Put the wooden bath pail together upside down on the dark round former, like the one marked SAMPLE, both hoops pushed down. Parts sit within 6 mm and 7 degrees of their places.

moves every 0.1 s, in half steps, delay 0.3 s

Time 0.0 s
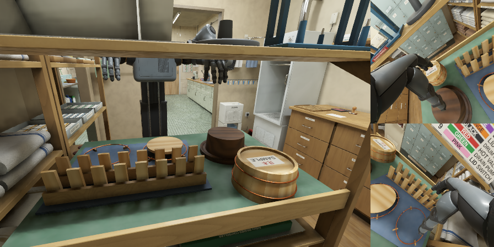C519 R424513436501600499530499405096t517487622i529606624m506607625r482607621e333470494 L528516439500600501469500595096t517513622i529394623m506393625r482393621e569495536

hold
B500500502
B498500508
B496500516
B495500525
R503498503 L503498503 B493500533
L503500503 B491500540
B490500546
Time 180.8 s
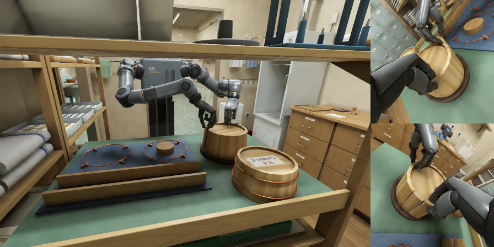C519 R527572445498600498599502490006t517534624i524555625m506557624r486543557e420542474 L560576472499600497531503595005t517465624i524443625m506443624r486457557e571547582

R502506501500494500500
R504510499
R504512501
R504510501
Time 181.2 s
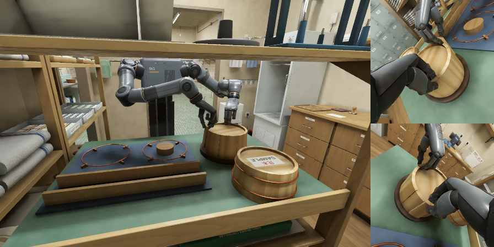C519 R527572446498600496600502503006t517534624i524555625m506557624r486543557e421541473 L560576472499600497531503595005t517465624i524443625m506443624r486457557e571547582

R504510501
R504510499
hold
R500502500
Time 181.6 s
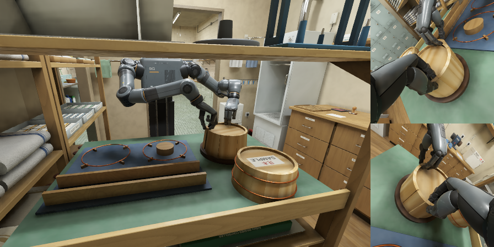C519 R528574446498600496600502504006t517534624i524555625m506557624r486543557e422541473 L560576472499600497531503595005t517465624i524443625m506443624r486457557e571547582

hold
hold
Rt501509498i500496499m500497499 Lt501492498i500504499m500504499
R500504500t501500500i500499500m500499500 L500504500t500499500i500501500m500501500
Rt500499500i500501500m500501500 Lt500501500i500499500m500499500
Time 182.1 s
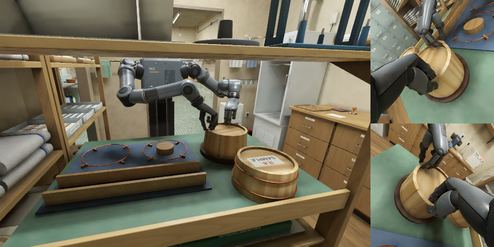C519 R529575446498600496600502504006t517534624i524555625m506557624r486543557e422542474 L560576472499600497531503595005t517465624i524443625m506443624r486457557e571547582

Rt500499500i500502500m500502500 Lt500501500i500498500m500498500
R500502500t500499500i500503500m500503500 L500502500t500501500i500497500m500497500
R500498500t500498499i500504500m500503500 L500498500t500502499i500496500m500497499
R498478499500502500500t500492499i501513500m500508500r500498504 L499484498t501508499i501488500m500490500r500501504
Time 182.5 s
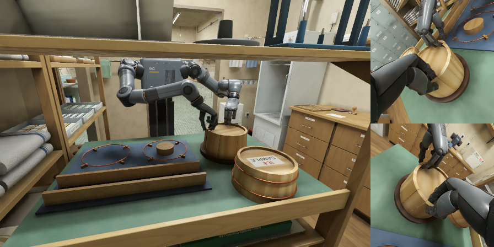C519 R529575446499600496600502504009t517531624i524555625m506558624r486543557e422542474 L560576472499600497531503595008t516468624i524443625m506442625r486457557e571547582

R492460494500510500500t500488499i502519499m500513500r500497506 L496466495t501513500i502483500m500486500r500501505
R466460480502530499500t500484500i502518500m500517500r500498507 L484458480501492502500t500516500i502482500m500483500r500501505
R439472465506550498500t500483500i502518500m500519500r500499505e445510495 L467462457501482504500t500517500i502483500m500483500r500501505
R419486456508560498500t500482500i502516500m500519500r500500504 L450476433504474507500t500518500i501484500m500483500r500501504
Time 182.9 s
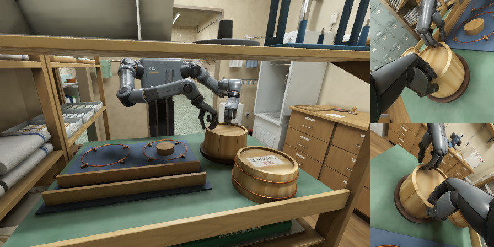C519 R528572446498600496600502503020t517527623i525563625m506564624r487542559e422541473 L560574471499600498531503595020t517472623i525436625m506436624r487458559e571547582

R411494450508562498500t500482500i502517500m500518500 L436488418504472507500t500518500i502484500m500482500r500501504
R408500451508562498500t500482500i502517500m500518500r500500502 L427496416504474505500t500518500i501485500m500482500
R402498454508562498500t500483498i502516499m500518500 L420498427502474506500t500517498i502484499m500482500
R390498464505560496500i501511499m500512500 L407498447500476506500i501488499m500487500
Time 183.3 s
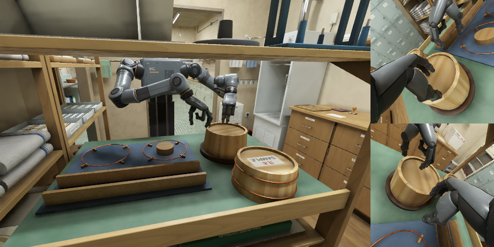C519 R515567439499600501594501466063t517507624i527586625m506587625r487540565e412543473 L552567461496600499517501599062t517493624i527414625m506414625r487459565e574546572

R380498473503560495500i501506499 L395498467500478506500t500506498
R371500492503558495500 L389500487500480506500
R367502508505554496500 L389506504500482506500
R370510524505550496500 L398520514501484504500
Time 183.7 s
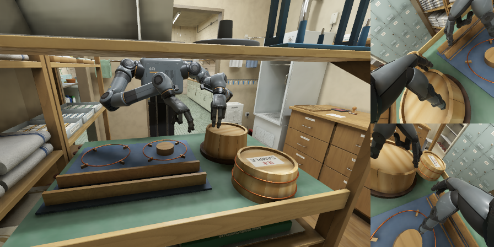C519 R492567430504600505569501428096t516488622i529605624m506606625r487540567e397549477 L534567447492600500498500600096t517511622i529395624m506394625r487459566e572550551

R377520534503546497500 L410538512501486504500i500498499
R389548535501540498500 L441570506499488504500
R404576529501534498500 L471594502499490504500
R435592520502526499500 L489594499501492504500
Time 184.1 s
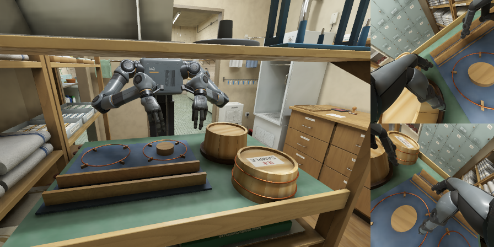C519 R465568432510599505535501406096t516487622i529606623m506607625r487540567e378555489 L511570447488599500484499599096t517513622i529396624m506393625r487459566e563557540

R463594510502520499500e477514558 L495578497501494502500
R483580505500514500500e489510536 L497560497
R492560500500508500500e498510523 L499542498500498500500
R496530501 L498520501
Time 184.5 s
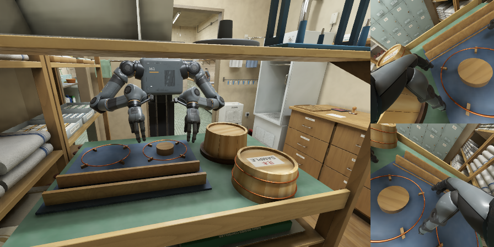C519 R447584437513599503512501401096t516487622i529606623m506607625r487540567e365561508 L504588448486599499477498597096t517513622i529398625m506393625r487459566e557563543

R501510502 L500504500
hold
R500500500
L500500500
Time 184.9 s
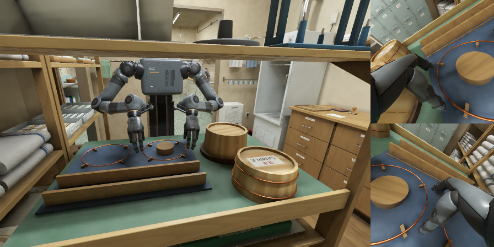C519 R445594437514599502507501400096t516487622i529606623m506607625r487540567e364562514 L504595447486599499476498597096t517513622i529398625m506393625r487459566e555565545

hold
hold
hold
hold
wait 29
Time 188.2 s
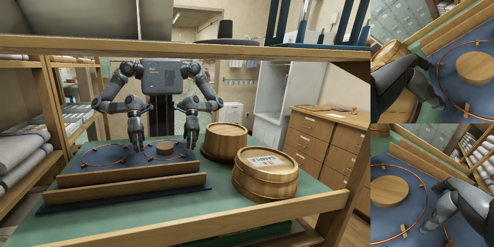C519 R445595437514599502507501400096t516487622i529606623m506607625r487540567e364563514 L504595447486599499476498597096t517513622i529397625m506393625r487459566e555565545

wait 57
Lm500503500
Lm500523498
Lm500551481
Lm500554462
Lm500538458
Li500499500
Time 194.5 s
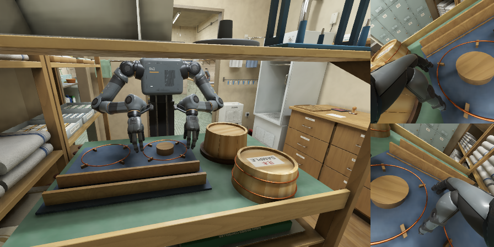C519 R445595437514599502507501400096t516487622i529606623m506607625r487540567e364563514 L504595447486599499476498597096t517513622i529396624m506399625r487459566e555565545

hold
Lm500502493
hold
Lm500500496
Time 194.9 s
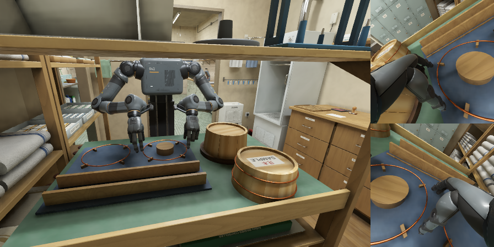C519 R445595437514599502507501400096t516487622i529606623m506607625r487540567e364563514 L504595447486599499476498597071t517513622i529395624m506455581r487459566e555565546

hold
Lm500500499
Rm500494500
Rm500470496
Ri500499500m500446476
Rm500447460
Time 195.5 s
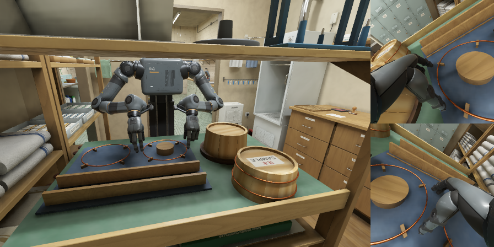C519 R445595437514599502507501400096t516487622i529606623m506607625r487540567e364563514 L504595447486599499476498597071t517513622i529395624m506456575r487459566e555565545

Rm500467456
hold
hold
Rm500500496
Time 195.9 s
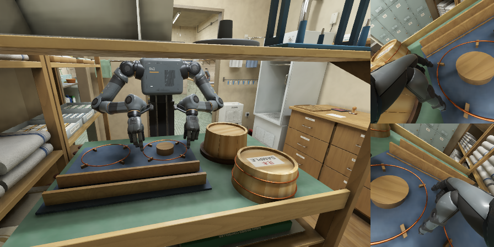C519 R445595437514599502507501400076t516487622i529605624m506555604r487540567e364563514 L504595447486599499476498597071t517513622i529395624m506456575r487459566e555565545

hold
hold
hold
Li500499500m500503499r500503499
hold
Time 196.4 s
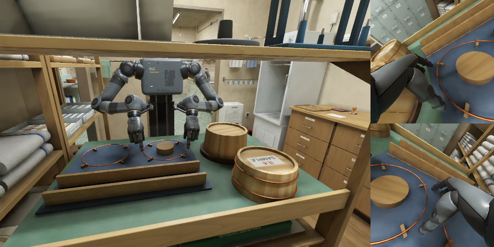C519 R445595437514599502507501400071t516487622i529605623m506544575r487540567e364563514 L504595447486599499476498597071t517513622i529395624m506456575r487459566e555565545

Lm500503499
Lm500503499r500503499
Lm500503499
Lm500503499
Lm500503499r500502501
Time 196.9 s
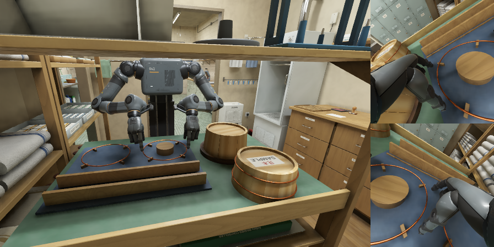C519 R445595437514599502507501400071t516487622i529605623m506544575r487540567e364563514 L504595447486599499476498597069t517513622i529395624m506459574r487462565e555565545

hold
hold
Lr500501502
hold
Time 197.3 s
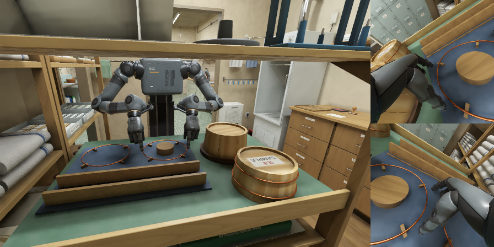C519 R445595437514599502507501400071t516487622i529605623m506544575r487540567e364563514 L504595447486599499476498597067t517513622i529395624m506463573r487465565e555565545

Ri500497501m500497499r500497499
hold
Rm500497499
Rm500497499r500497499
Rm500497499
Rm500497499
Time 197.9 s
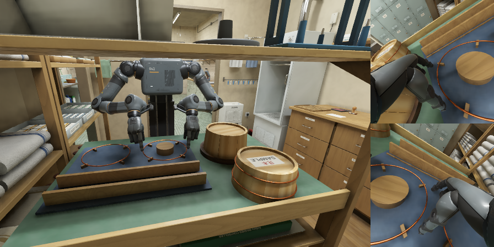C519 R445595437514599502507501400069t516487622i529603624m506542574r487538566e364563514 L504595447486599499476498597067t517513622i529395624m506464572r488467568e555565545

Rm500497499r500498501
hold
hold
Rr500499501
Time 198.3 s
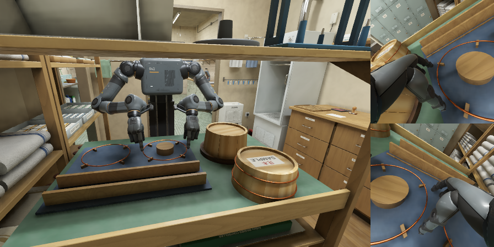C519 R445595437514599502507501400066t516487622i529602624m506538573r487535565e364563514 L504595447486599499476498597067t517513622i529395624m506464572r488467568e555565545

Rr500499501
Rr500499501
hold
R500504500 L500504500
R500522500502502501500 L501520502500498500500
R498542501 L499538502499496498500
R500544500502502501500 L497542503
